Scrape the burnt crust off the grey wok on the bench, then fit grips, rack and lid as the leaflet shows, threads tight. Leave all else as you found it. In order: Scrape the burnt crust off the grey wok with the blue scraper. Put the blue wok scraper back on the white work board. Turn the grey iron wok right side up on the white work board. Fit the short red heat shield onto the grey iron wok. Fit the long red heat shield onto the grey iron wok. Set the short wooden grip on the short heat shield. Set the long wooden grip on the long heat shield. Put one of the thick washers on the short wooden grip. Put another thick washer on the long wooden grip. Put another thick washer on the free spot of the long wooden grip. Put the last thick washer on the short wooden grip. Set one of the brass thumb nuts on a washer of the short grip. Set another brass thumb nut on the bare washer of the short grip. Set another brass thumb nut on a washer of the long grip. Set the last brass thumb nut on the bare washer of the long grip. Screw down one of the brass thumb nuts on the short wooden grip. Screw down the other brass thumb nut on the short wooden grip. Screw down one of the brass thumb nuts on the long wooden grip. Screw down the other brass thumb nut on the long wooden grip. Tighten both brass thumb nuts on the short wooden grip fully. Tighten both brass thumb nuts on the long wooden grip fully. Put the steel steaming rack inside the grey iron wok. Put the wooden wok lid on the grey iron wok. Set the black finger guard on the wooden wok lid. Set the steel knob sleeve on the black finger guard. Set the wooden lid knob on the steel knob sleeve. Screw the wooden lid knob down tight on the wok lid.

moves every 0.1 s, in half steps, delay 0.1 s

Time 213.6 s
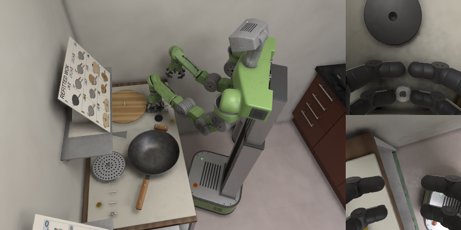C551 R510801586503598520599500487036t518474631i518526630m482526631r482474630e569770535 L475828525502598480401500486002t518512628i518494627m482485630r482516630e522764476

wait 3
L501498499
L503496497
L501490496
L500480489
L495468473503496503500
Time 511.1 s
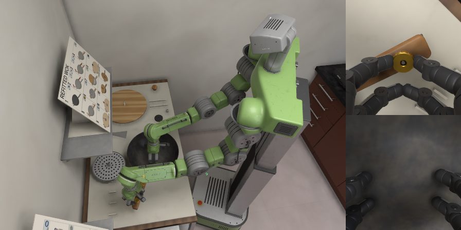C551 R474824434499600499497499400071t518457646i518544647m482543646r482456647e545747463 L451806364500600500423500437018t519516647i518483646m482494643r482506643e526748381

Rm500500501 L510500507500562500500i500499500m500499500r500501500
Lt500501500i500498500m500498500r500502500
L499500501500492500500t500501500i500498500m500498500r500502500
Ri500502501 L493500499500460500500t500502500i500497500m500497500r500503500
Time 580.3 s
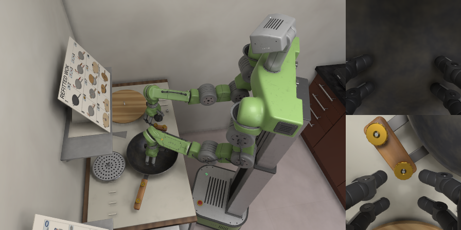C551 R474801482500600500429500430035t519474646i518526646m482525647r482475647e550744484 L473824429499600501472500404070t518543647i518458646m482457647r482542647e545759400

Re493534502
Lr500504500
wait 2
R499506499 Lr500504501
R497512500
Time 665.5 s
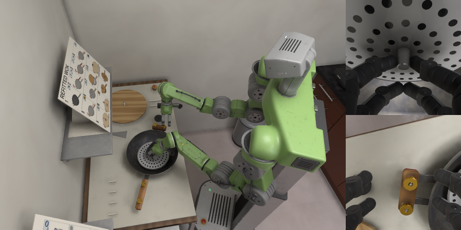C551 R494793479501600500495500400071t519457646i518544647m482543647r482457647e567743460 L470812433449584521462500407012t518514646i518486646m482493646r482508646e558754368

Lt500506500i500494500m500491500r500509500
Lm500490501r500509501
Lt500503501i500497501m500491501r500508501
Lt500500501i500500501
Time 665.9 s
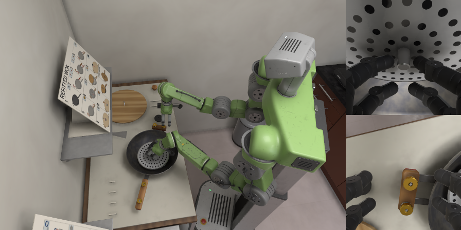C551 R494793479501600500495500400071t519457646i518544647m482543647r482457647e567743460 L470812433449584520462500407022t518519646i518481646m482485646r482515646e558754368

L501496499
L501494499
L503484500
L504470498
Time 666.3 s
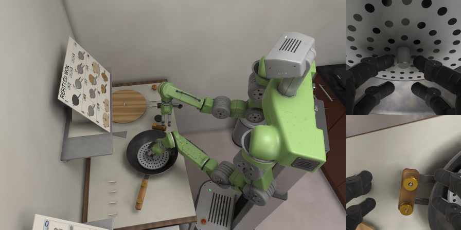C551 R494793479501600500495500400071t519457646i518544647m482543647r482457647e567743460 L470811433449584520462500407021t518519647i518481647m482482647r482518646e558753368

L501452499
L501442499
L501444499
L503458500
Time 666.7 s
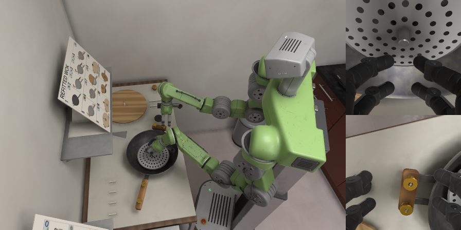C551 R494793479501600500495500400071t519457646i518544647m482543647r482457647e567743460 L470802433449584521462500407021t518519647i518481647m482482647r482518646e559751368

L501474499
hold
hold
hold
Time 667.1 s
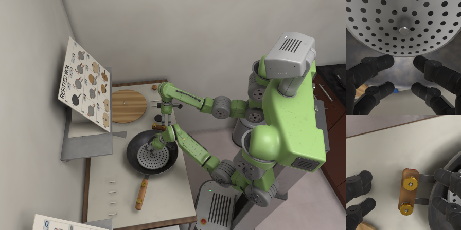C551 R494793479501600500495500400071t519457646i518544647m482543647r482457647e567743460 L470797433449584521462500407021t518519647i518481647m482482647r482518646e559749368

R504498501500502500500t500505500i500496500m500495500r500505500 L497488492498502496500t500494500i500505500m500505500r500496500e493480504
R507496507501504501500 L492476482495504490500e482474508
R512492517501506501500t500505500i500495500m500495500r500505500 L482454467489508479500t500494500i500506500m500505500r500495500e464466515
R516492524502510504500t500505500i500495500m500495500r500505500 L474442451485512469500t500494500i500506500m500505500r500495500e443470523
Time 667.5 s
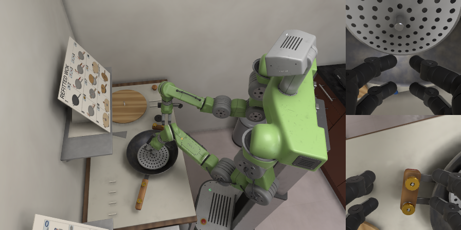C551 R494792480500600500493500400063t519461646i518540647m482539647r482460647e567742460 L469795431454587520460500408012t518513647i518485647m482485647r482515646e557746368

R518486531502514504500t500505500i500495500m500495500r500505500e510502504 L467424444483512465500t500494500i500506500m500505500r500495500e424458528
R522488535502516504500t500505500i500495500m500495500r500505500e506506505 L470430444481512465500t500494500i500506500m500505500r500495500e419454528
R522486537503516506500t500505500i500495500m500495500r500505500e517500508 L477442457485510472500t500495500i500506500m500506500r500495500e450470519
R524488539503518506500t500505500i500494500m500495500r500505500 L486462471490506482500m500506500r500495500
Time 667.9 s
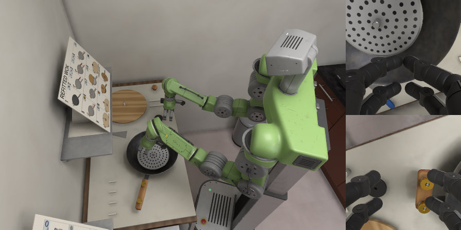C551 R498790487497600501483501401051t519467647i518535647m482534647r482466647e570743461 L464781420476596512453499412000t518506647i518492647m482491647r482509647e545739373

R525486537503518506500t500505500i500494500m500495500r500505500 L495482485t500498499i500503499m500502499r500499500
R527484539503518506500t500505500i500494500m500495500r500505500 L500490494498502496500t500495498i500507497m500505498r500496498
R527484539502516504500t500505500i500494499m500494500r500505500 Lt500496498
R524484539502516504500t500505500i500494499m500494500r500505500 L501498499500500500500t500495498i500508497m500505498r500495498
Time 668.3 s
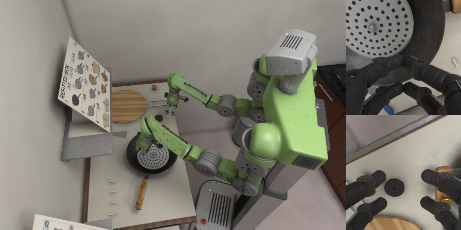C551 R503787496493600503470501405036t519475647i518527647m482527647r482473647e575742462 L463778418483598510450500413000t518505647i518493647m482494647r482507646e539735374

R522486537502516504500t500505500i500494500m500494500r500505500 Lm500505498r500495498
R522486537504518504500t500505500i500495500m500494500r500505500
R524486539504518504500t500505500i500495500m500494500r500505500
R524486539503516506500t500505500i500495500m500494500r500505500 Lt500496498i500507497
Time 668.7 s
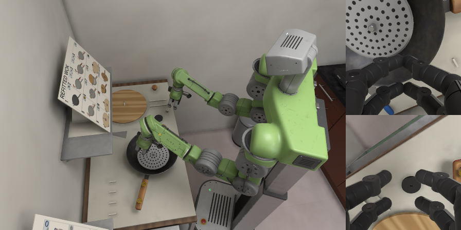C551 R507784505491599506458502409023t519481646i518521647m482520647r482479647e578742464 L462778418483598510451500413000t518505647i518493647m482494647r482507646e539736375

R522486537503516506500t500505500i500495500m500494500r500505500 Li500506497
R524486536503518506500t500505500i500495500m500494500r500505500
R525486537502518504500t500505500i500495500m500494500r500505500
R525486537502516504500t500505500i500495500m500494500r500505500
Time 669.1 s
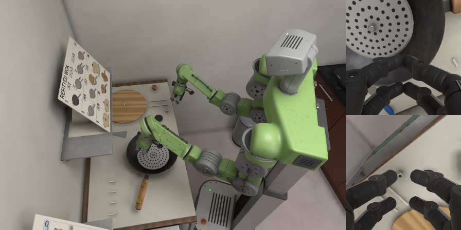C551 R511782512488599509449501414013t519487646i518515647m482514647r482484647e580742465 L462778418483598510451500413000t518505647i518493647m482494647r482507646e539736375

R522486537503516506500t500505500i500495500m500494500r500506500 Lt500497498
R522486537504516504500t500505500i500495500m500494500r500506500
R521486533503516503500t500505500i500495500m500495500r500506500
R516488526502514504500i500495500r500506500
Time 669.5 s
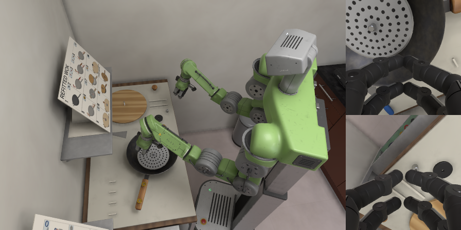C551 R515779521486598512438501421000t519494647i518509647m482506647r482491647e581741467 L462778418483598510451500413000t518506647i518493647m482494647r482507646e539736375

R513492518t500502499i500496498m500495498r500504498
R509494511501504501500t499511495i500484492m500483491r500517492 Li500505498m500504498
Rt499514493i500480490m500479489r500520490 Lt500497498r500496498
Rt500506497i500491496m500490495r500509496
